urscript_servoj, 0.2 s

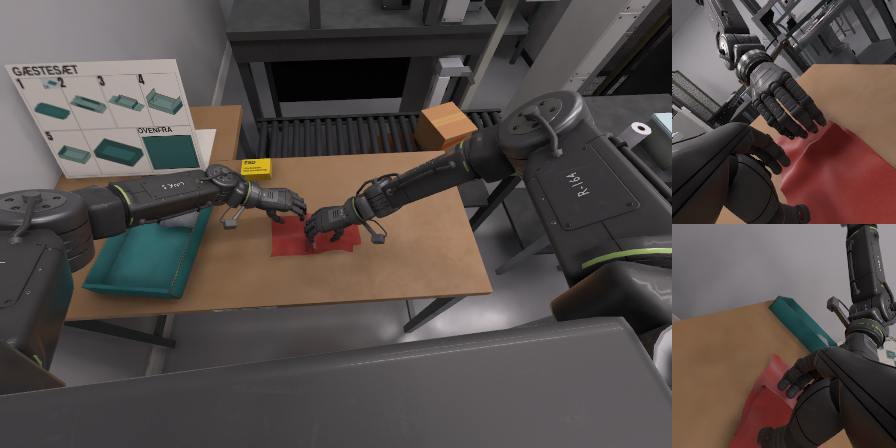R joints 81 23 -136 86 25 17 44, 439 -12 839, 1 24 -97, 3 97 24, 40, tips 13 13 105, 17 66 105, 4 66 105, -11 66 102, -23 68 92. L joints 67 30 -109 67 -27 39 78, 504 63 845, 0 -26 -96, 3 96 -26, 41, tips 13 -12 104, 17 -66 105, 3 -66 105, -11 -66 102, -23 -68 92. Torso joints 818. Base. Head -7 60. Camera 121 -8 1471, 49 -6 -87, -12 -99 0
servoj([1.4171, 0.4058, -2.3787, 1.4991, 0.4413, 0.2958, 0.7653]) # right
rq_move(128) # right
set_thumb([0.013, 0.013, 0.105]) # right
set_index([0.017, 0.066, 0.105]) # right
set_middle([0.004, 0.066, 0.105]) # right
set_ring([-0.011, 0.066, 0.102]) # right
set_little([-0.023, 0.068, 0.092]) # right
servoj([1.1733, 0.5285, -1.8958, 1.1684, -0.4784, 0.6799, 1.3692]) # left
rq_move(126) # left
set_thumb([0.013, -0.012, 0.104]) # left
set_index([0.017, -0.066, 0.105]) # left
set_middle([0.003, -0.066, 0.105]) # left
set_ring([-0.011, -0.066, 0.102]) # left
set_little([-0.023, -0.068, 0.092]) # left
set_torso([0.818])
set_base([0.000, 0.000, 0.0000])
set_head([-0.1195, 1.0499])

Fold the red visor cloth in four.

servoj([1.3818, 0.4380, -2.3647, 1.4646, 0.4302, 0.3507, 0.7387]) # right
rq_move(129) # right
set_ring([-0.011, 0.065, 0.103]) # right
set_little([-0.023, 0.067, 0.092]) # right
servoj([1.1437, 0.6076, -1.9022, 1.3071, -0.4896, 0.6043, 1.3493]) # left
rq_move(127) # left
